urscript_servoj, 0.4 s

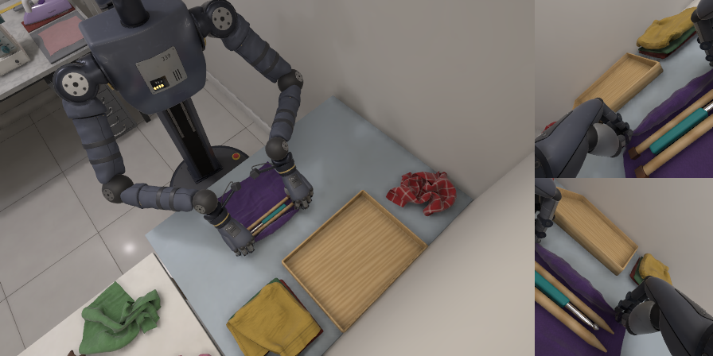R joints 35 17 -49 88 11 -61 36, 612 -43 833, 15 4 -99, 96 25 16, 0, tips 15 40 124, 22 51 126, 5 49 125, -12 47 121, -27 49 110. L joints 30 33 -47 100 9 -66 51, 587 168 833, 15 0 -99, -99 -1 -15, 0, tips 15 -44 123, 22 -49 125, 3 -52 125, -13 -47 121, -28 -49 109. Torso joints 726. Base. Camera 939 -85 1835, -44 20 -88, 53 84 -8
servoj([0.6132, 0.2923, -0.8546, 1.5340, 0.1983, -1.0634, 0.6315]) # right
rq_move(255) # right
set_thumb([0.015, 0.040, 0.124]) # right
set_index([0.022, 0.051, 0.126]) # right
set_middle([0.005, 0.049, 0.125]) # right
set_ring([-0.012, 0.047, 0.121]) # right
set_little([-0.027, 0.049, 0.110]) # right
servoj([0.5229, 0.5687, -0.8204, 1.7440, 0.1629, -1.1458, 0.8940]) # left
rq_move(255) # left
set_thumb([0.015, -0.044, 0.123]) # left
set_index([0.022, -0.049, 0.125]) # left
set_middle([0.003, -0.052, 0.125]) # left
set_ring([-0.013, -0.047, 0.121]) # left
set_little([-0.028, -0.049, 0.109]) # left
set_torso([0.726])
set_base([0.000, 0.000, 0.0000])

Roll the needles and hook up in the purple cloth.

servoj([0.5621, 0.3155, -0.8494, 1.5992, 0.1081, -1.0112, 0.6745]) # right
set_thumb([0.020, 0.076, 0.104]) # right
set_index([0.018, 0.028, 0.115]) # right
set_middle([0.005, 0.039, 0.119]) # right
set_little([-0.027, 0.050, 0.110]) # right
servoj([0.4680, 0.5911, -0.8156, 1.8047, 0.0617, -1.0996, 0.9442]) # left
set_thumb([0.020, -0.074, 0.105]) # left
set_index([0.019, -0.030, 0.115]) # left
set_middle([0.005, -0.041, 0.119]) # left
set_base([0.000, 0.000, -0.0005])
